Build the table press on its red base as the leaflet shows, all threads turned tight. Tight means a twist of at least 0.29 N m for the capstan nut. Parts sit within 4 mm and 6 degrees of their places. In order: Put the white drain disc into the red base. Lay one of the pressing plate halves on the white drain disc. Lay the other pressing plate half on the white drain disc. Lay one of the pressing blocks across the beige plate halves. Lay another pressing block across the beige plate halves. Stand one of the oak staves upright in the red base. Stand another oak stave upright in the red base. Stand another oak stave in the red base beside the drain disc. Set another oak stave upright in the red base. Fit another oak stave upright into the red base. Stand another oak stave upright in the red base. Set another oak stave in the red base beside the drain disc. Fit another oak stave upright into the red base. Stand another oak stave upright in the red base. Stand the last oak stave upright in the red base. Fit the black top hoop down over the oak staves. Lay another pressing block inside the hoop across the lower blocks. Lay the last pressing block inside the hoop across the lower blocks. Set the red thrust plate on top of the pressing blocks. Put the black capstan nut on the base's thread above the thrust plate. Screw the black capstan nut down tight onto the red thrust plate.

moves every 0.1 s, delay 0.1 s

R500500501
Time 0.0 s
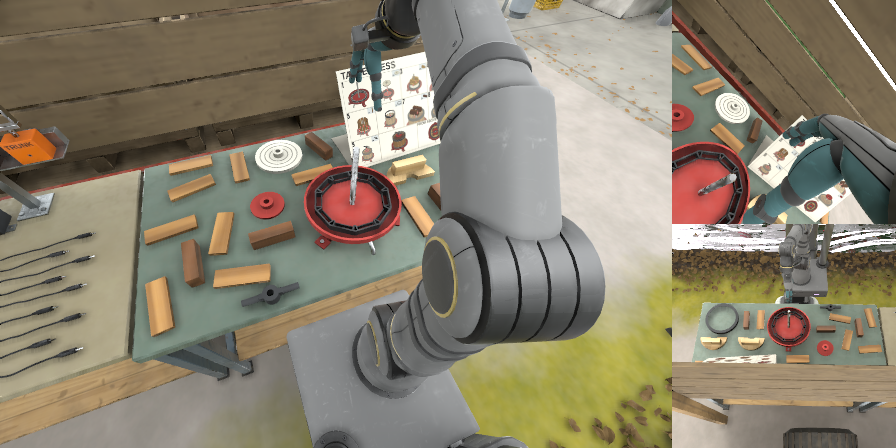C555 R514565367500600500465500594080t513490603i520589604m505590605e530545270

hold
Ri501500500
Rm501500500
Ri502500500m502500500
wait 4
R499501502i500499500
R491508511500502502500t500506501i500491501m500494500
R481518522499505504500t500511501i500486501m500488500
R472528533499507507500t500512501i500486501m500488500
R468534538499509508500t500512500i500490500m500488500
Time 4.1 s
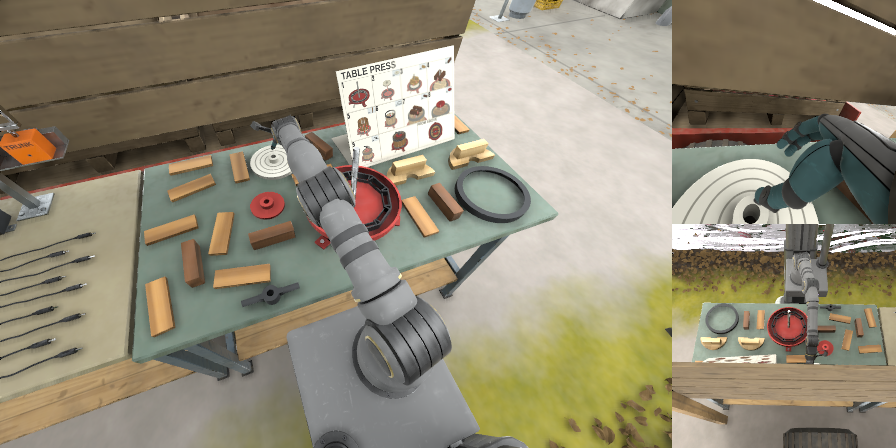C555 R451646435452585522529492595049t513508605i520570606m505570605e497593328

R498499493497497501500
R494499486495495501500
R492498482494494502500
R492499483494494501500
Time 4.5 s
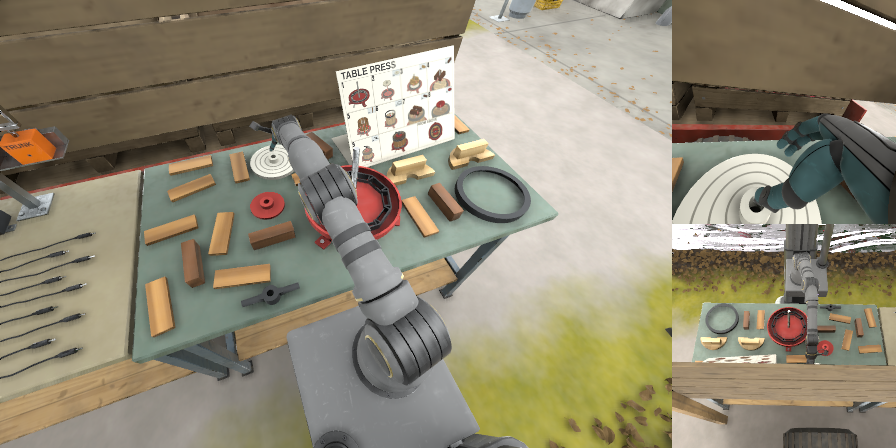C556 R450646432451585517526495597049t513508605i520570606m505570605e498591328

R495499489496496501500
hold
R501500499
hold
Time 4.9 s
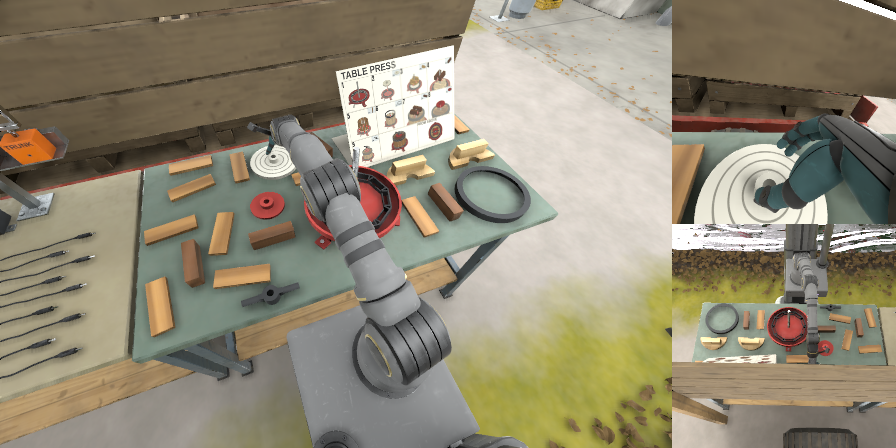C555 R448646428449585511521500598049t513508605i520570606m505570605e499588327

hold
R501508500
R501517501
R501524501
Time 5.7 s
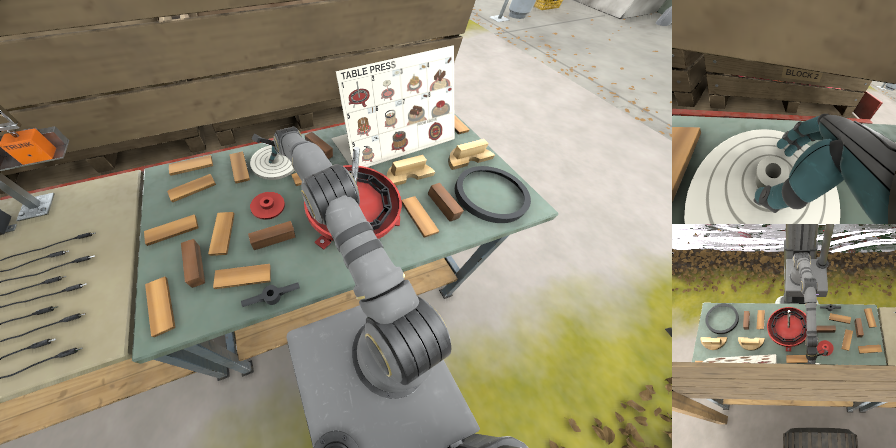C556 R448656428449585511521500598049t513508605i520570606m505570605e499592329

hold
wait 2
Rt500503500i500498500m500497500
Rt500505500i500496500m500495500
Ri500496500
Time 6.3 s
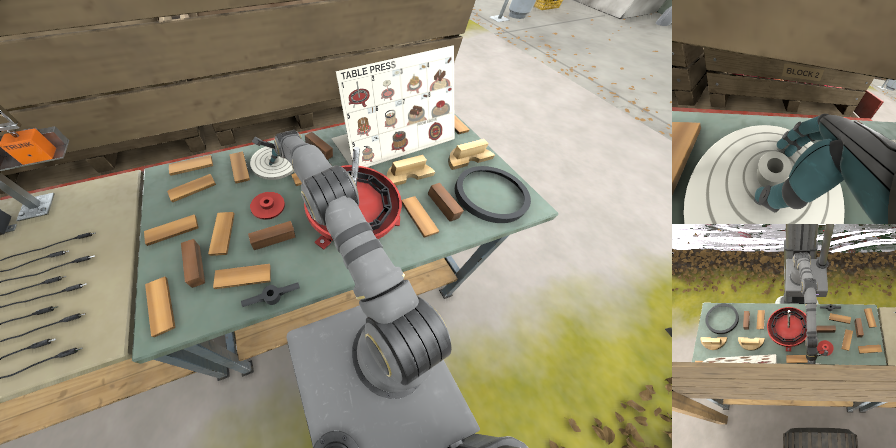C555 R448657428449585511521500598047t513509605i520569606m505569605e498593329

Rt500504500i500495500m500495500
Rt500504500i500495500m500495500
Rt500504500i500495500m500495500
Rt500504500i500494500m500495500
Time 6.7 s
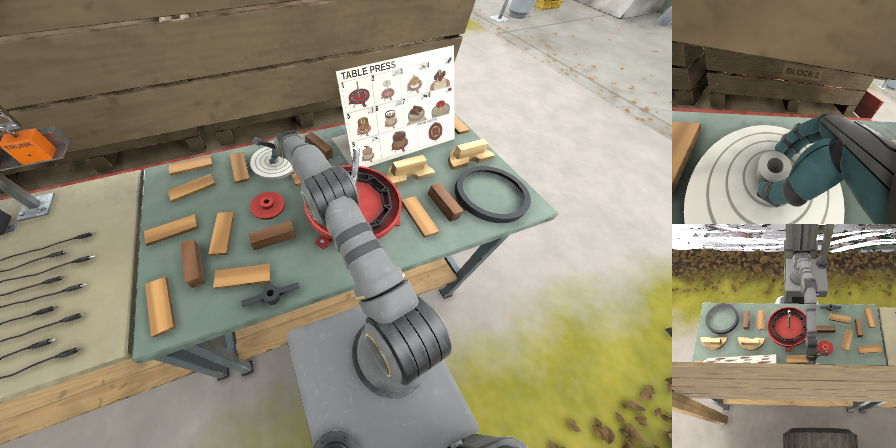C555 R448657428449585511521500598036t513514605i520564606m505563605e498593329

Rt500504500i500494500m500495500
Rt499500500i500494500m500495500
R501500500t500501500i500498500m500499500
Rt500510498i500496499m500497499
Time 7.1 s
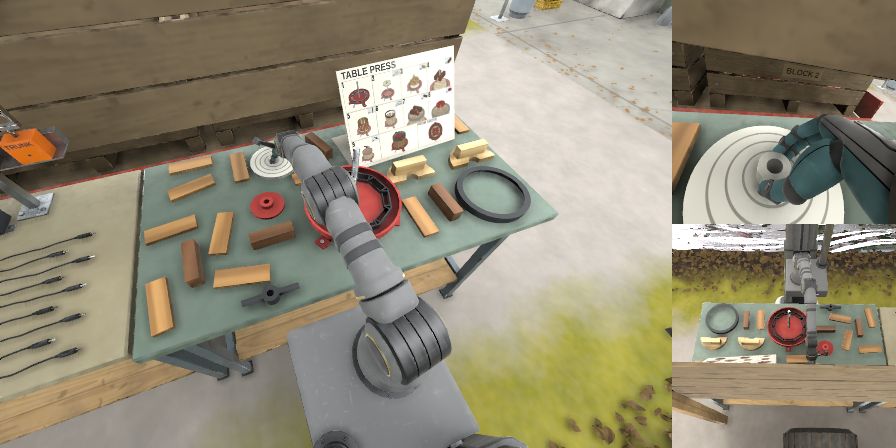C556 R448657428449585511521500598030t513515605i520558606m505559606e498593329

Rt501519496i499494498m500494498
R501498500t502523494i499491497m500491497
R501492501t502521494
R500484501t502521494i499488497m500489496
R500472500
R500465500
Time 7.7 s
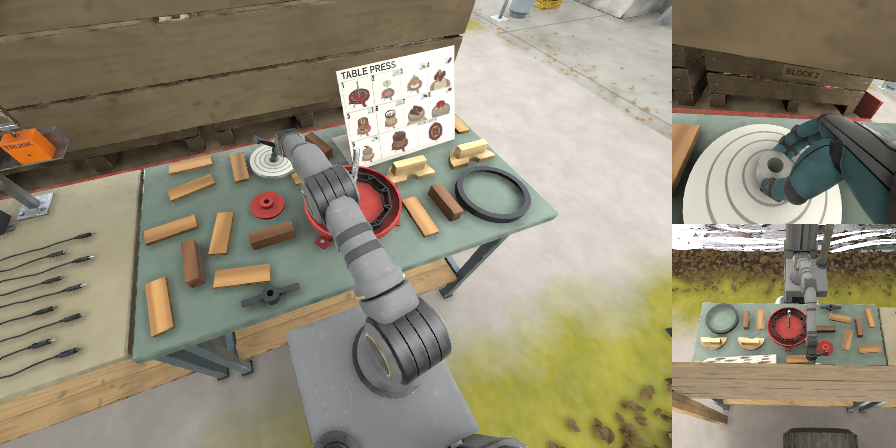C556 R448655428449585511521500598027t513519604i520558605m506559605e499592329

R501464500
R501470500
R501482500
R501492500
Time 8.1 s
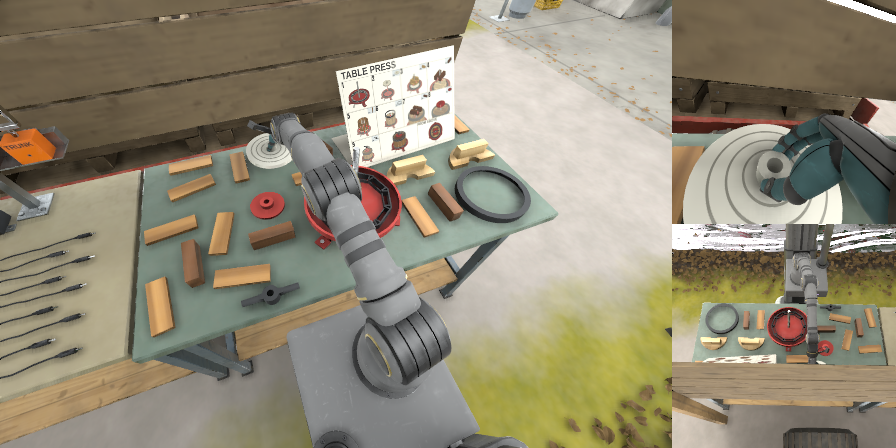C556 R448644428449585511521500598027t512518604i521558606m506559605e499587327

R501497500
hold
hold
R507485494t504521494
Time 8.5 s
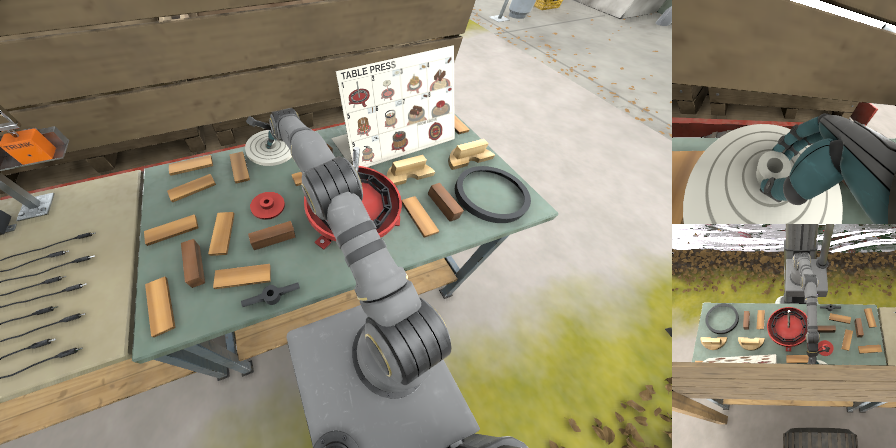C556 R448642428449585511521500598027t512518604i521558606m506559605e500586327

R513469489
R519454484
R523449480
R526447478
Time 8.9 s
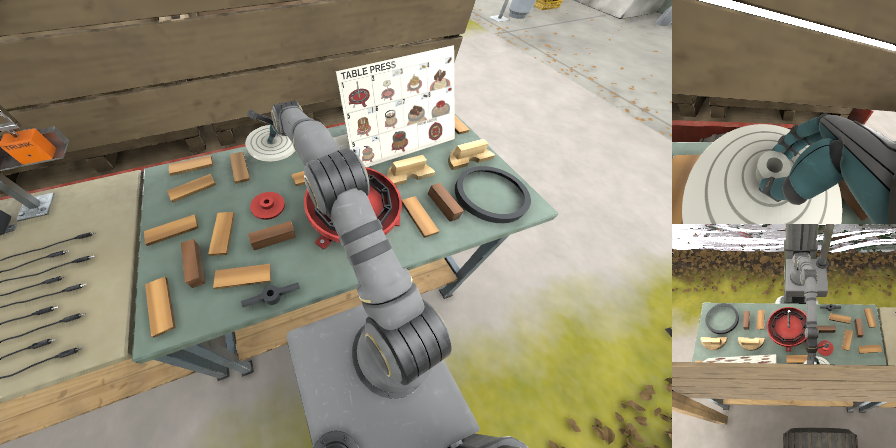C556 R451633425449585511521500598027t514518604i521558606m506558605e502577323

R528447476
R530449475499497500500
R532451473499494500500
R535454472499489500500
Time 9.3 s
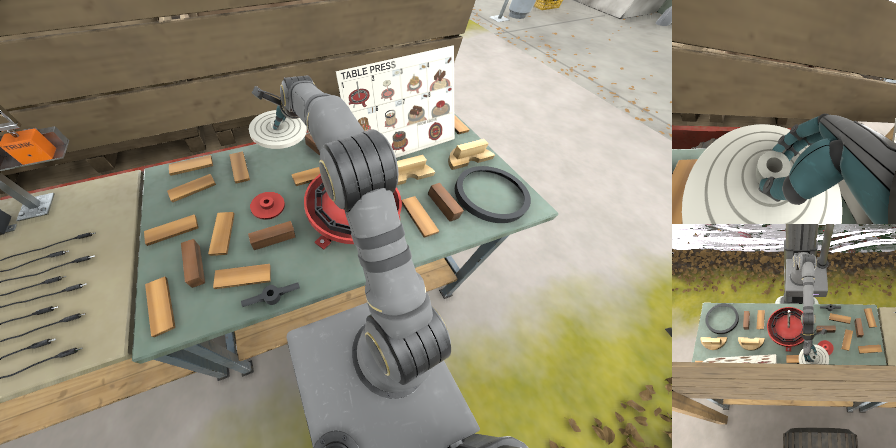C555 R461614417449585511520500598027t514518604i521558606m506558605e510562313

R537457470499485499500
R539462468499482499500
R541467466499481499500
R543473464500481499500
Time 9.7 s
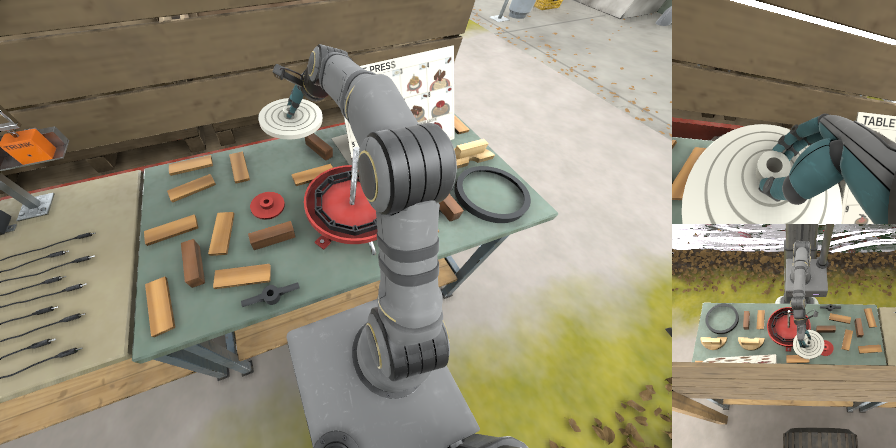C555 R474599406448586502504500600027t514518605i521558606m506558605e521553304

R545478463500481500500
R546483462499481500500
R547488461499481500500
R548493460499481499500
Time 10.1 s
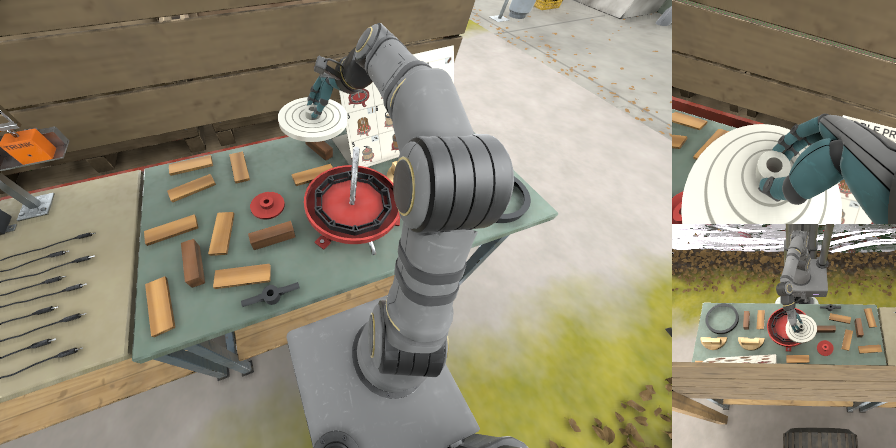C555 R490591392450586490481500598027t514518605i521558606m506558605e528548294

R547496461500481499500
R543500465499483500500
R535505472499486500500
R523509482499491500500
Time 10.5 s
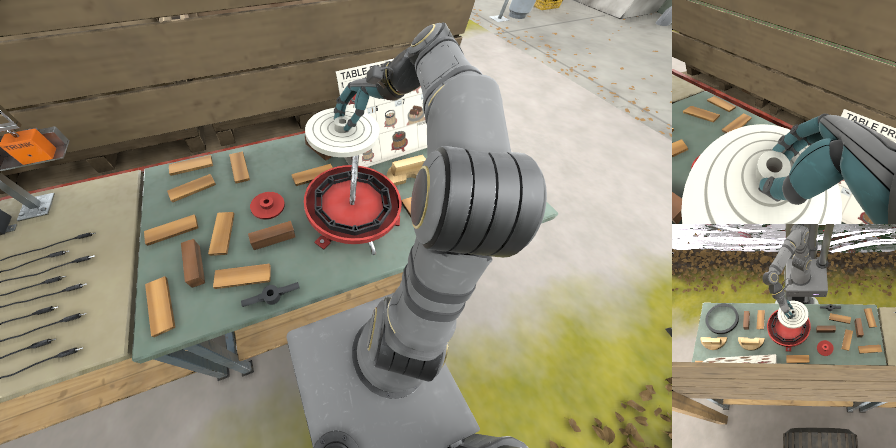C555 R507589377455587479459501591027t514518605i521558606m506558605e531547287

R512511491
R505508497499498500500
hold
hold
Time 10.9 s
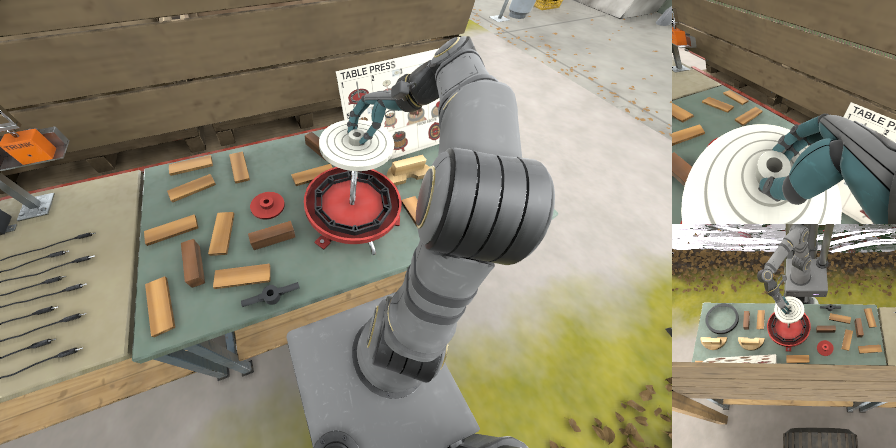C555 R513593372457587475452501588027t514518605i521558606m506558605e531547286

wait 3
R500499501
R499500501
hold
hold
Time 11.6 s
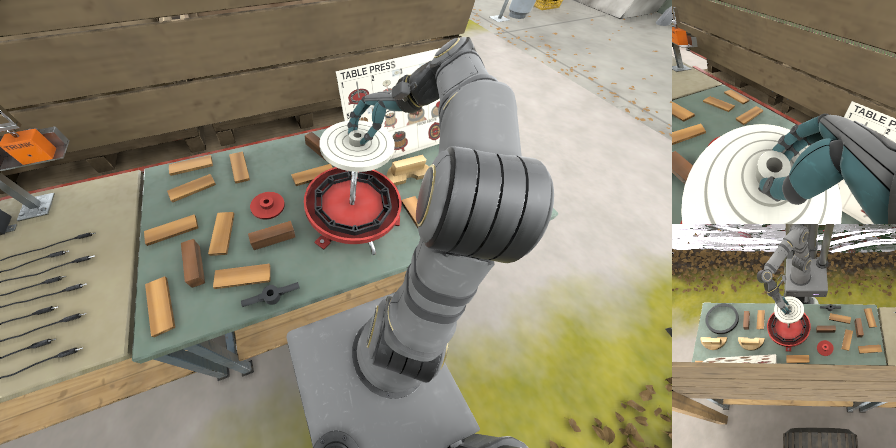C555 R513593372457587474451502587027t514518605i521558606m506558605e532547287

hold
R501501501502500500500
R501503501
R501505500502500500500
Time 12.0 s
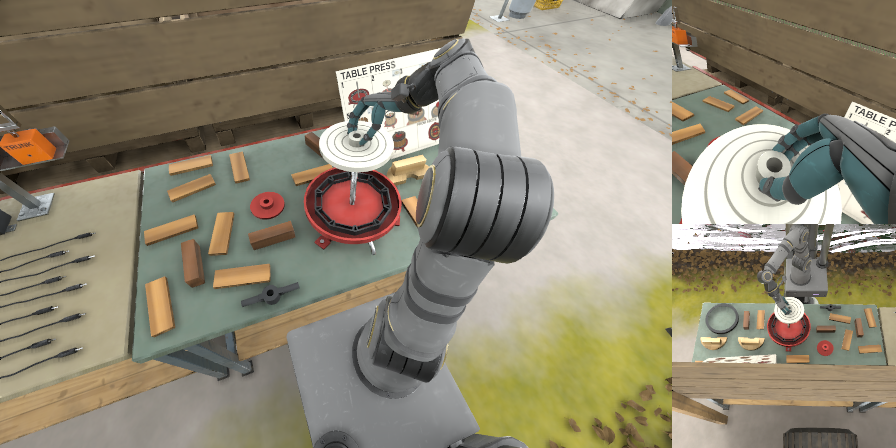C555 R513594373457587475451501587027t514518605i521558606m506558605e532547287

R501508500
R501515500
R500524501
R500535501
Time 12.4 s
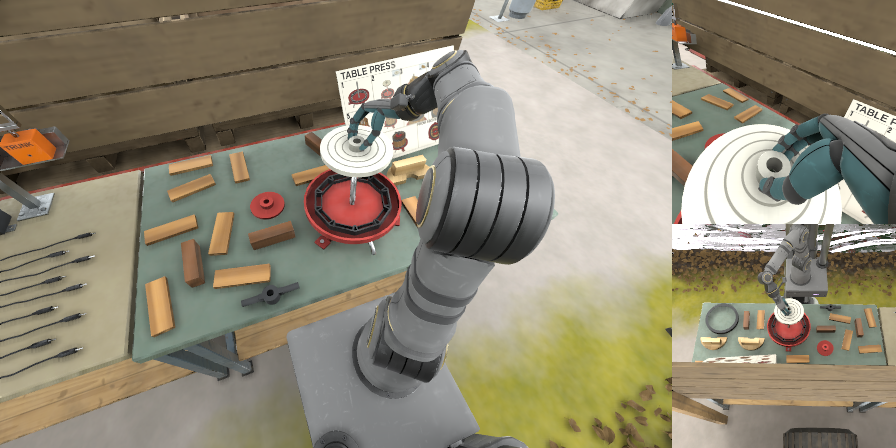C555 R513598373457587477451499587027t514518605i521558606m506558605e531547286

R500543501
R500547500
R500548500
R500548500
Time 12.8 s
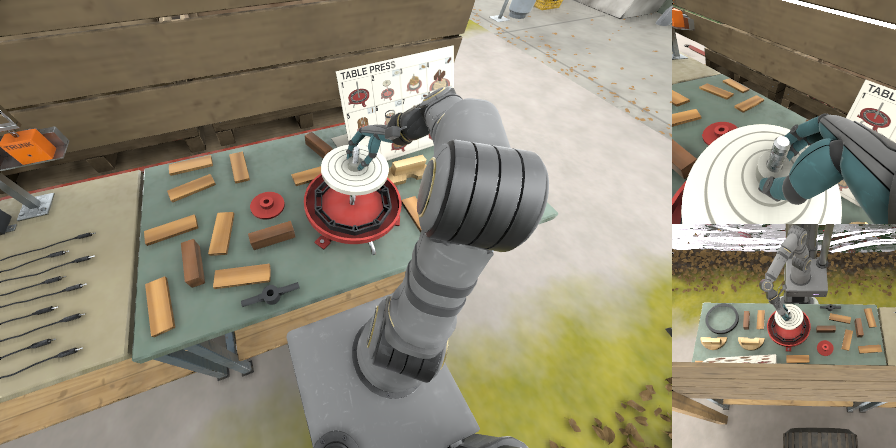C555 R513614373457587476451500587027t514518605i521558606m506558605e532547290

R500548500
R501547500
R501545500
R501538500
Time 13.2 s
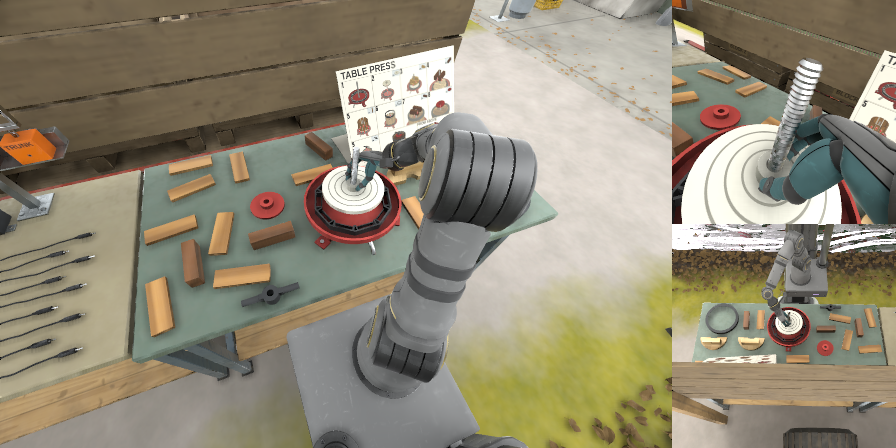C555 R513632373457587476451500587027t514518605i521558606m506558605e535550297

R500529500
R500518500
R500511500
hold
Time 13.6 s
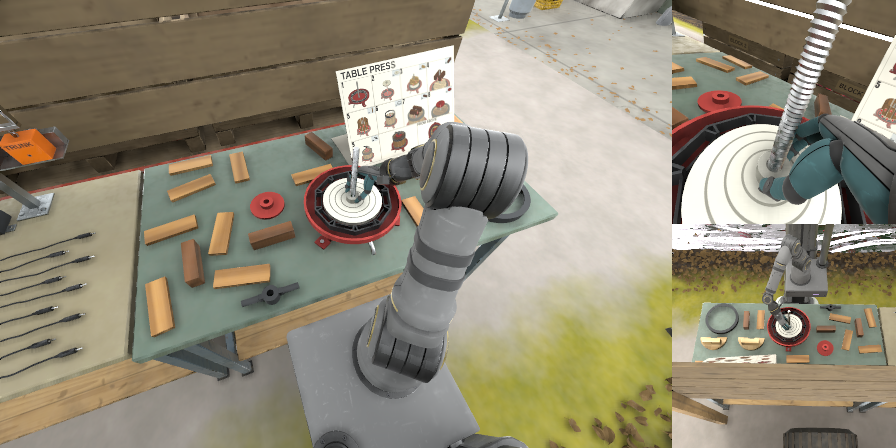C555 R513642373457587476451500587027t514518605i521558606m506558605e537553303

hold
hold
R500500500t502516496i498491498m499493498
Rt501506499i499497499m500498499
Rt500499500i500501500m500501500
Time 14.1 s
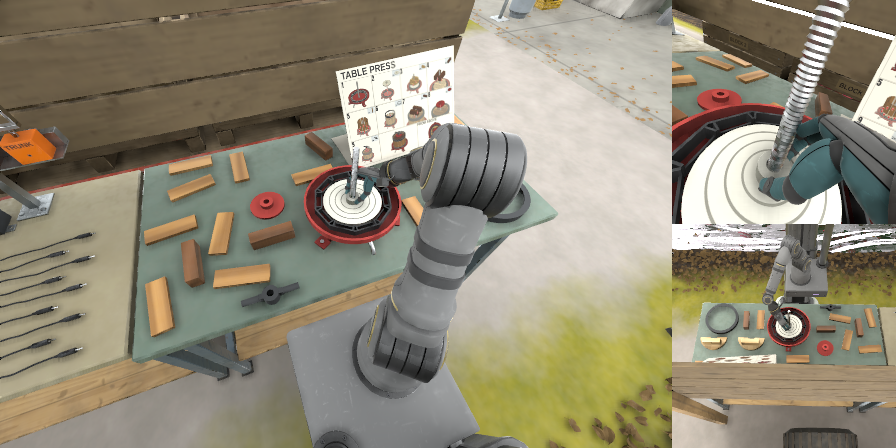C555 R513643372457587476451500587027t514518605i521558606m505558605e537553303

Rt500499500
Rt500498500i500502500m500502500
Rt500498500i500502500m500502500
Rt500495500i500507500m500506500
Rt500493500i500509500m500508500
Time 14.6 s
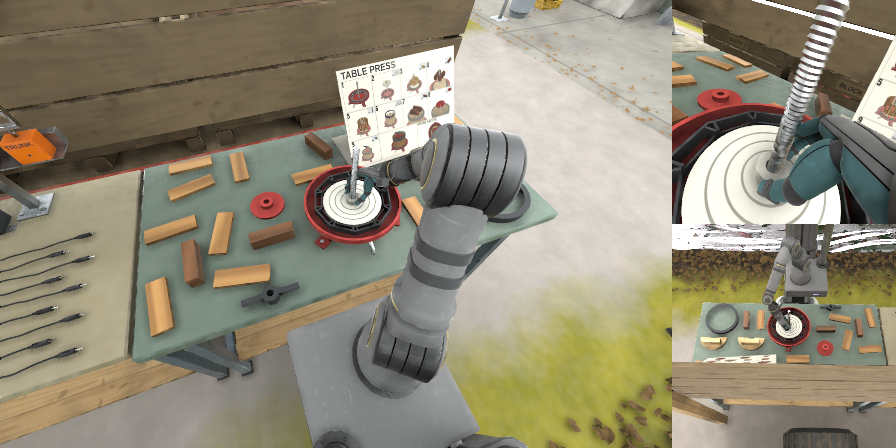C555 R513643373457587476451500587033t514515605i521561606m506561605e537553303

Rt499495500i500507500
Rt499498500i499503500
hold
hold
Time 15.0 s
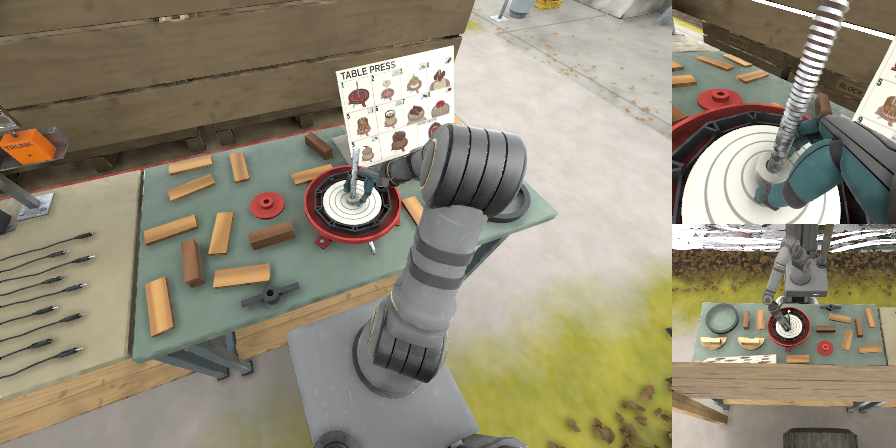C555 R513643373457587476451500587046t513510605i520569606m506569605e537553303

R501499501
R504494503
R508487505
R515481509
R521478512
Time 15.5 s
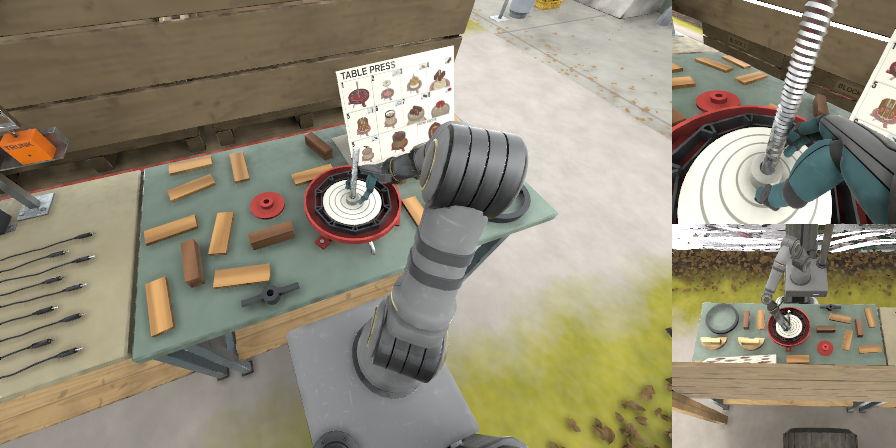C555 R515640374457587476451500587046t513510605i520569606m506569605e537553303

R522480512
R519485510
R512491507
hold
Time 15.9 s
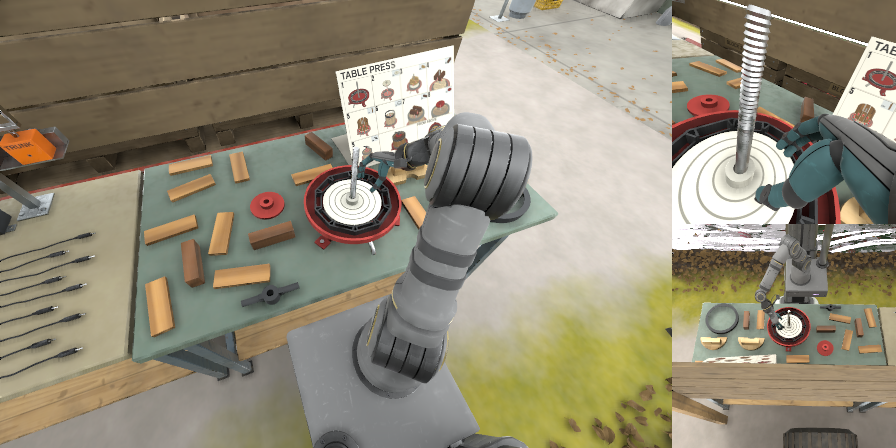C555 R522634378457587476451500587046t513510605i520569606m506569605e538553303

hold
hold
R506497507502500494500t500502500i500498500m500498500
R513495515504501488500t500506499m500497499
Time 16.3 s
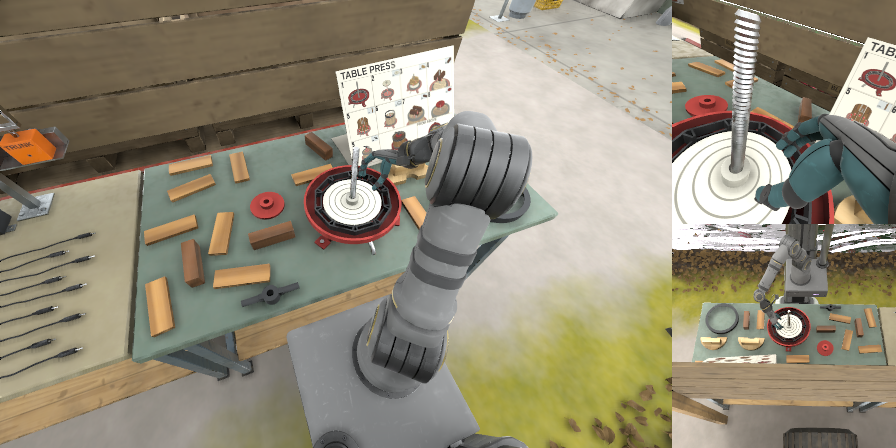C555 R523633378457587476451500587046t513510605i520568606m506569605e539553304

R520493522506501483500t500502500m500498500
R523494526506502481500
R524495528506502479500
R525496528506503478500
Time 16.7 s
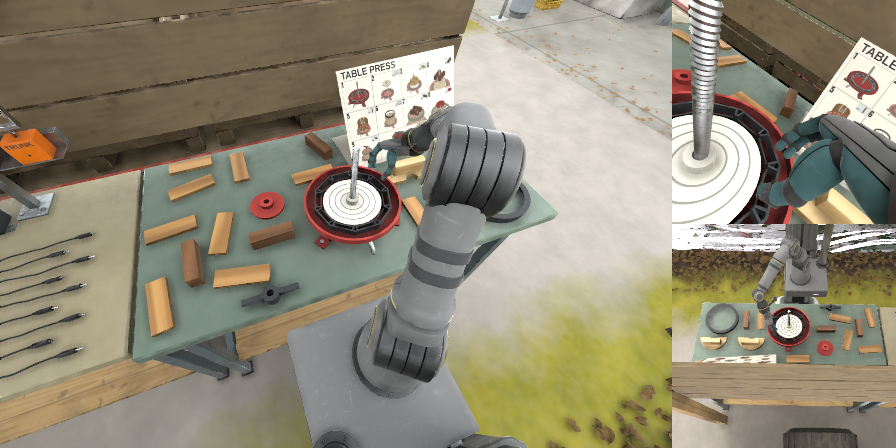C555 R531631387476596483453504588042t513512605i520567606m506566605e537554304

R525498528506503478500
R525500528506503478500
R524503528505503478500
R524505528505504478500
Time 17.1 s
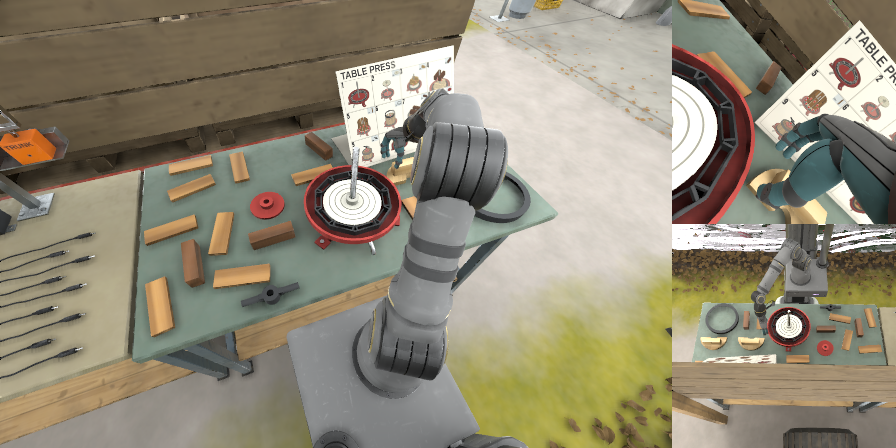C555 R541631397503600491458510590042t513512605i520567606m506566605e535555307

R523509528505504478500
R523513527505505478500
R522517525504505478500
R520519523504505479500
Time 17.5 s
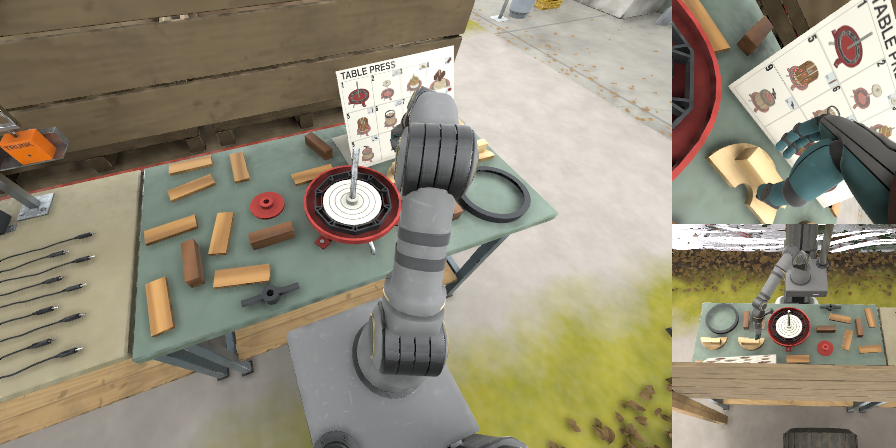C555 R550634407530595496467515593042t513512605i520567606m506566605e531559313

R516519519503504482500
R512516515503503485500
R507510509502502491500
hold
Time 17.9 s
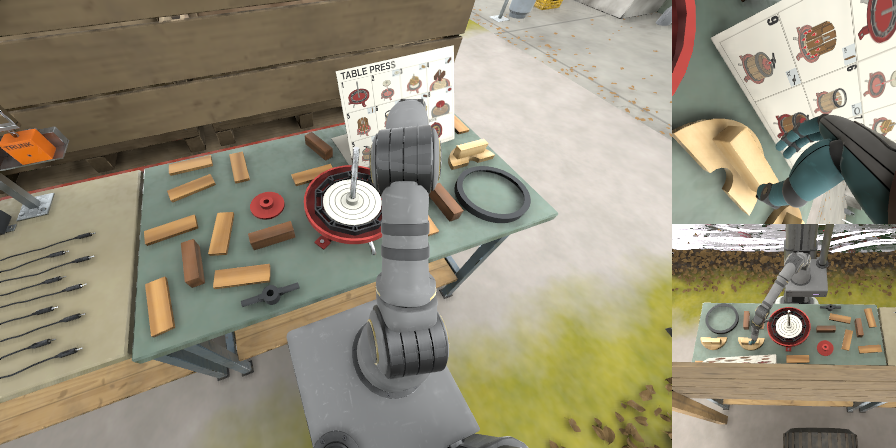C556 R556640414549587497475517595042t513512605i520567606m506566605e525565320

hold
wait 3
R501500499
hold
hold
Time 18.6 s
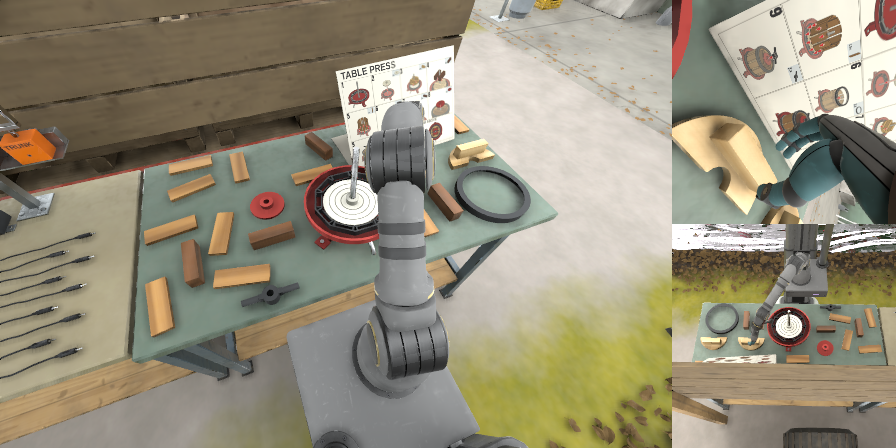C555 R557641415551586498475517595042t513512605i520567606m506566605e523566321

hold
R500508500
R500517501
R500524501499501500500
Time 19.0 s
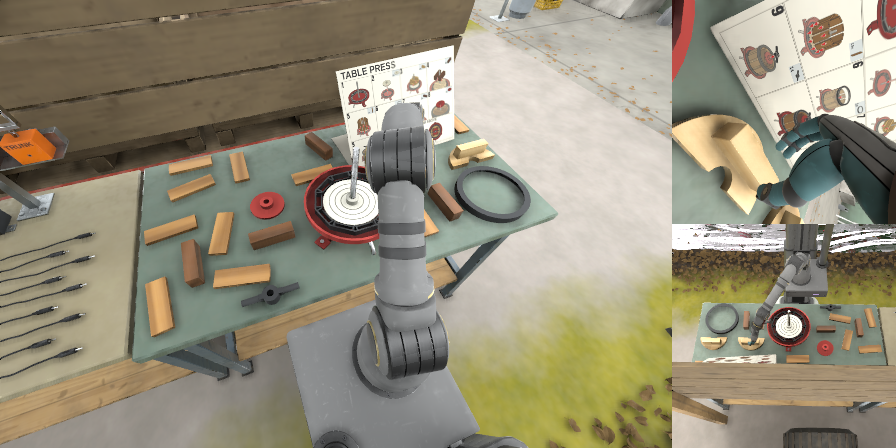C555 R557643414551586498475517595042t513512605i520567606m506566605e523566321

R500524501
R500520500
R500514500
R500508500
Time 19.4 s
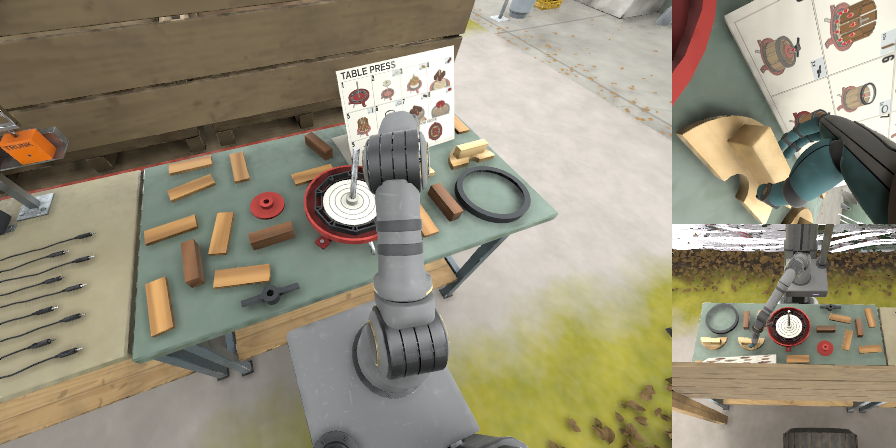C556 R557651415551586496476518596042t513512605i520567606m506566605e523570324

hold
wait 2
Rt500502500i500497500m500497500
Rt500505500i500495500m500495500
Ri500494500m500495500
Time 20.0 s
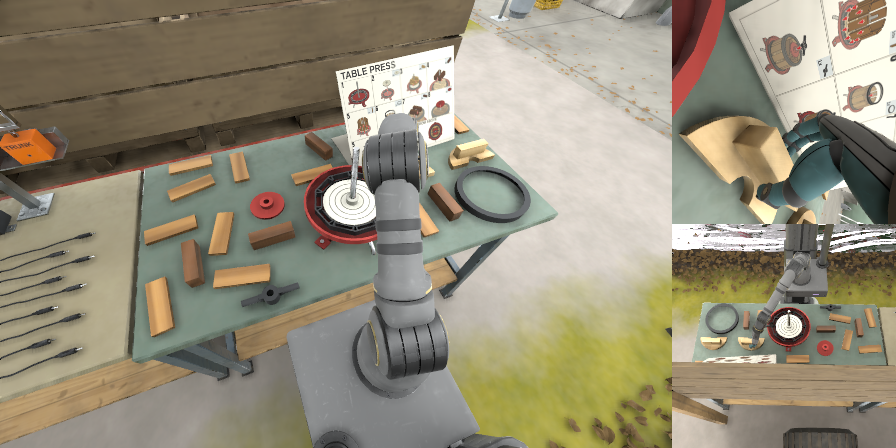C555 R557652415551586496476518595041t513512605i520566606m506566605e523570325

Rt500505500i500494500m500495500
Rt500504500i500493500m500495500
Rt500504500i500493500m500495500
Rt500505500i500499500m500494500
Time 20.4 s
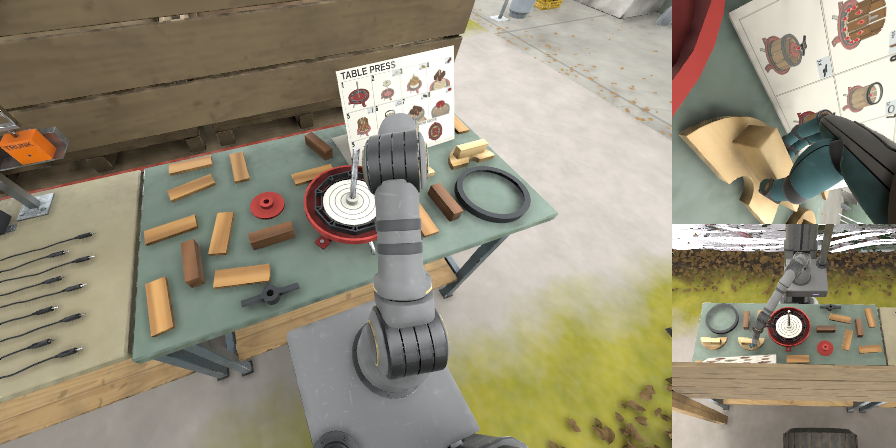C555 R557652415551586497476518595029t513518605i520559606m506560605e523570325

Rt500500499m500494500
Rt500506499i500494499m500498499
Rt501515496i499489497m499494497
Rt502525493i498486496m499491495
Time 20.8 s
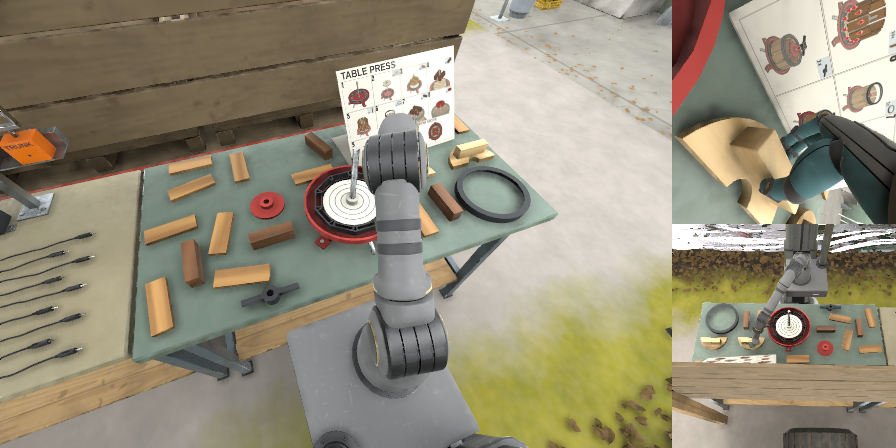C555 R557652415551586497476518595026t513518605i520557606m506556606e523570325

Rt502526492i498487496m499490496
R500498500i498487496m500490496
R500492500
R500484500i498486496
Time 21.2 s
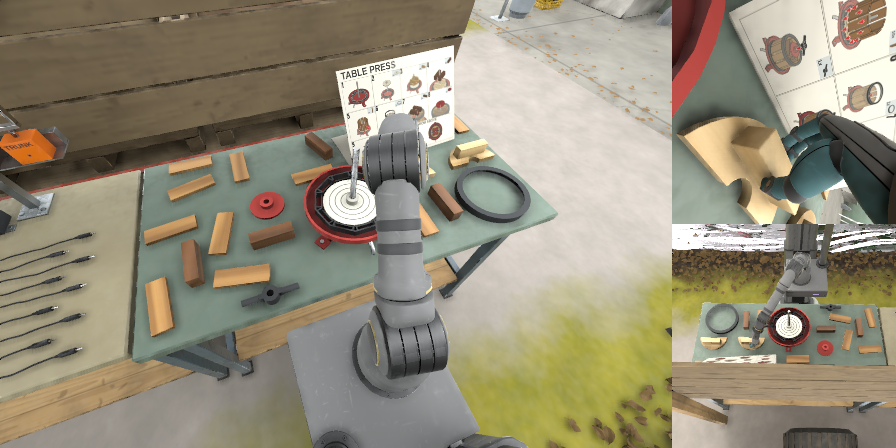C555 R557652415551586497476518596023t513520605i520555606m505555605e523570325

R500473500
R500465500
R500465500
R500471500
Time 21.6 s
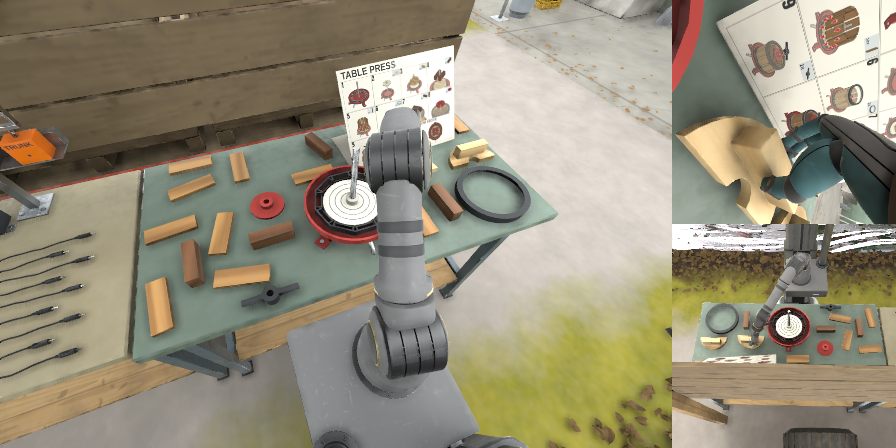C556 R557644415551586497476518595023t513520604i520556606m506556605e523567322

R500482500
hold
hold
hold
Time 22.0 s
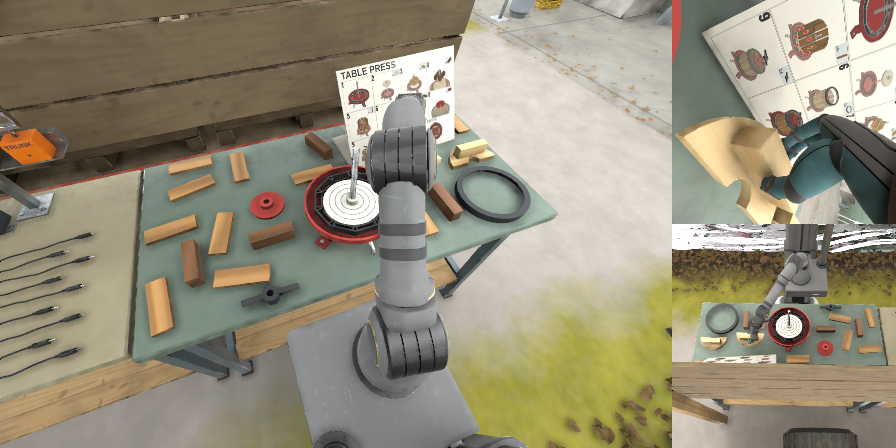C556 R557637415551586497476518595023t513520604i520556606m506556605e523565320

R492485496
R482470492501499499500
R472457486
R466453483501498499500
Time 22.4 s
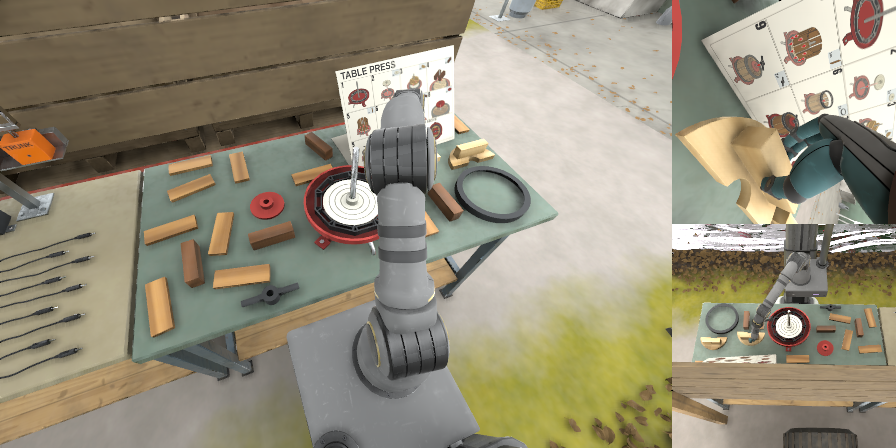C556 R554632413551586497476518595023t513520604i520556606m506556605e522563317

R461454480
R456458478501498500500
R451468476
R447478474501499500500
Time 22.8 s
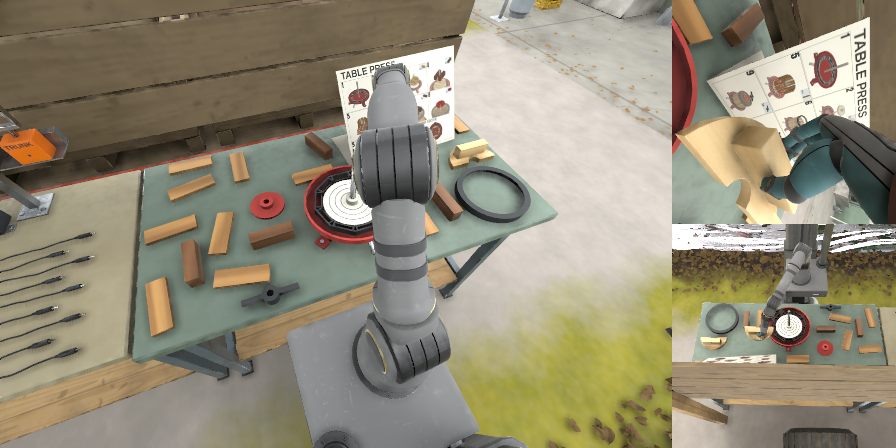C556 R541616406552586500474516595023t513520604i520556606m506556605e518555306

R445493473500499499500
R444505473500498499500
R446518474500498500500
R450526475501498500500
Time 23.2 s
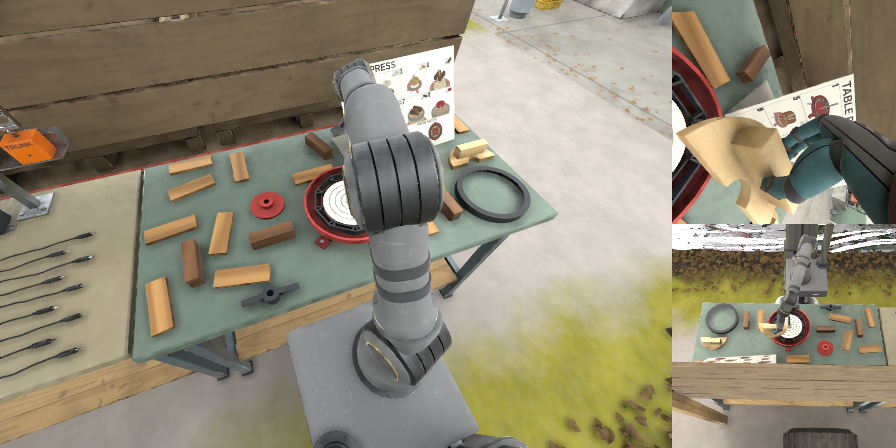C555 R521612397552585501472515595023t513520604i520556606m506556605e515551296

R460530476e488499488
R472530477500499500500e489500490
R487525480
R497518484
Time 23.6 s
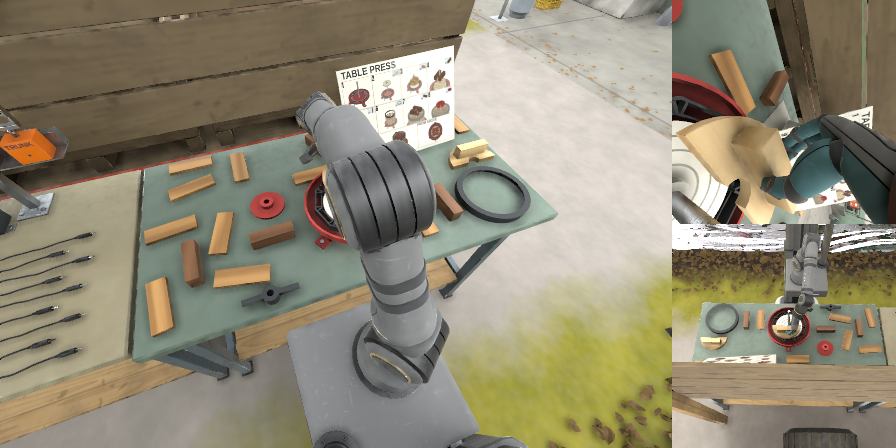C555 R505622388552585503470514594023t513520604i520556606m506556605e511550291

R502509491
hold
hold
hold
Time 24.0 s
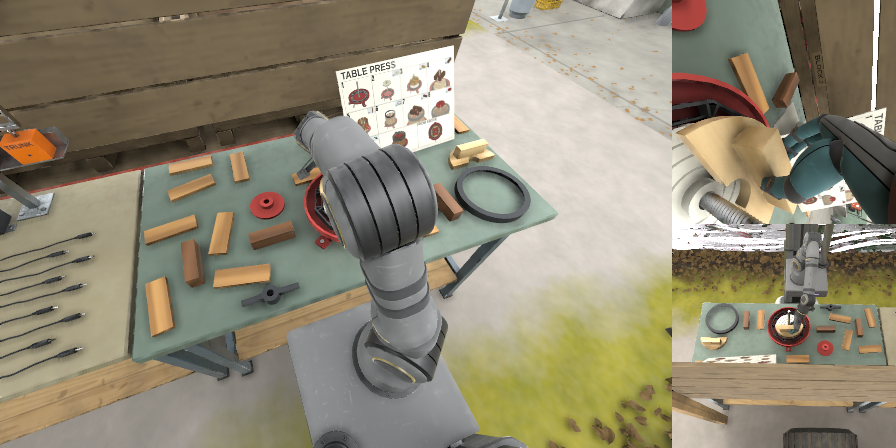C555 R505627383552585503470515594023t513520604i520556606m506556605e511550290

hold
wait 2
R501498501
hold
hold
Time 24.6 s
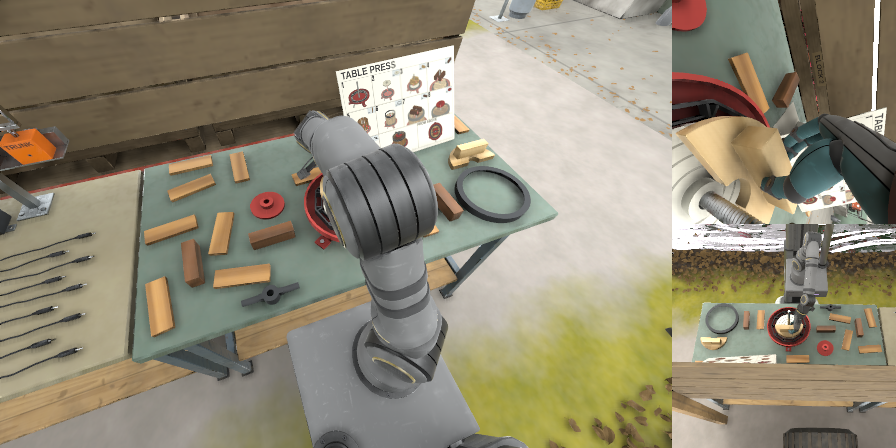C555 R505627383552585503470515594023t513520604i520556606m506556605e511550290

hold
R501504498501500500500
R501508496
R501511495
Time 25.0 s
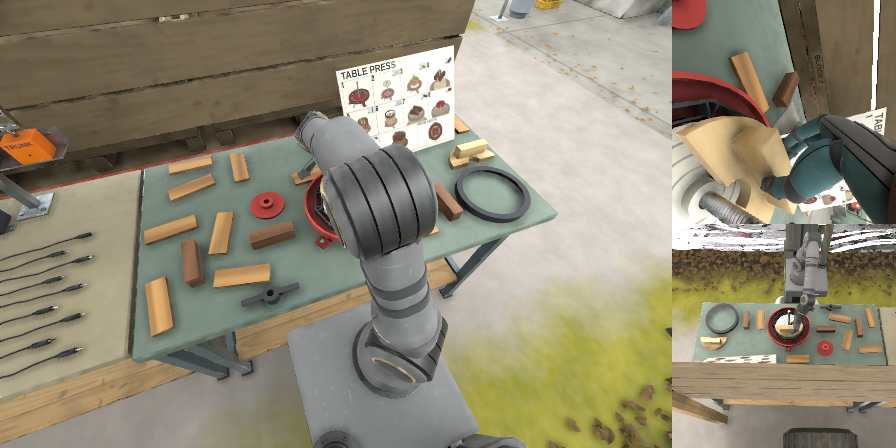C555 R505628383552585504470514594023t513520604i520556606m506556605e511550289

R501512496
R502512497
R501511498
R501508499
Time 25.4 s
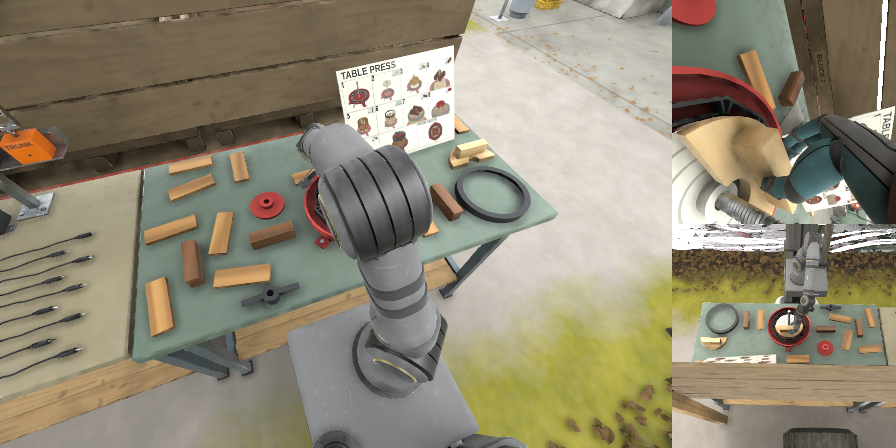C555 R505632382552585504470514594023t513520604i520556606m506556605e510550289

R501507499
R501504498
R501502497
R501500498
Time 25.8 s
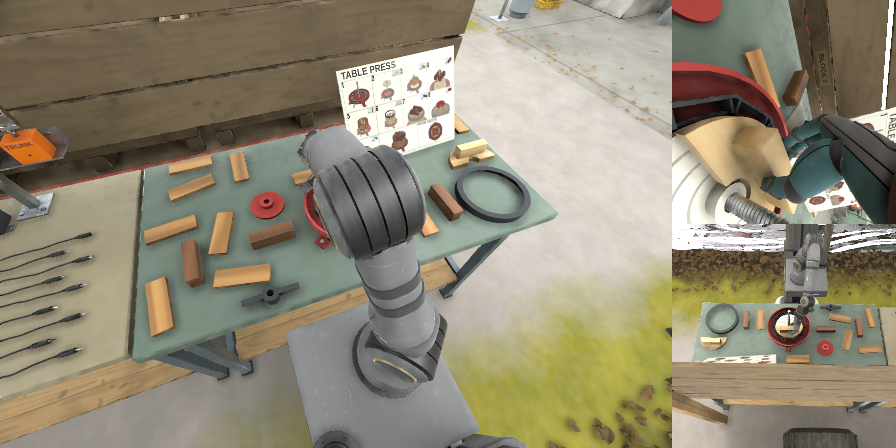C555 R506635381552585504470514594023t513520604i520556606m506556605e509550290

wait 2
R501500500t502519494i499489496m499492497
Rt500506499i500496499m500497499
Rt500499500i500501500m500501500
Rt500499500m500501500
R500500501t500499500i499502500m500502500
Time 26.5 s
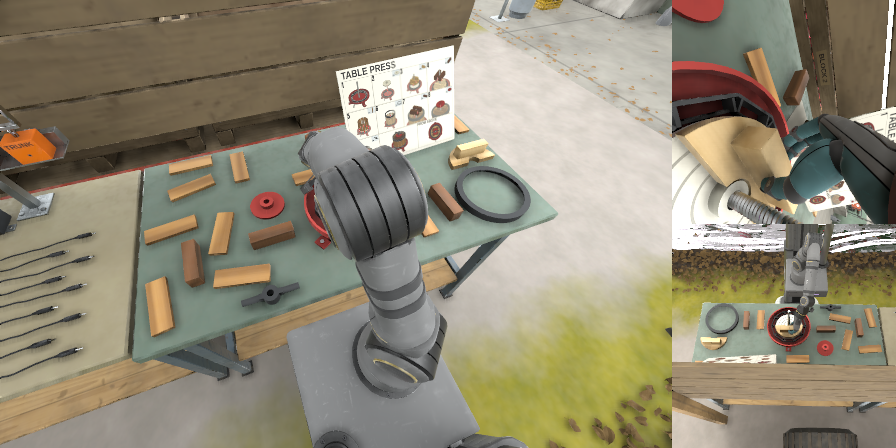C555 R506635381552585504470514594025t513519605i520556606m506556605e509550290

Rt500498500i499503500m500502500
Rt500495500i500507500m500506500
Rt500494500i500507500m500506500
Rt500497500i501505499
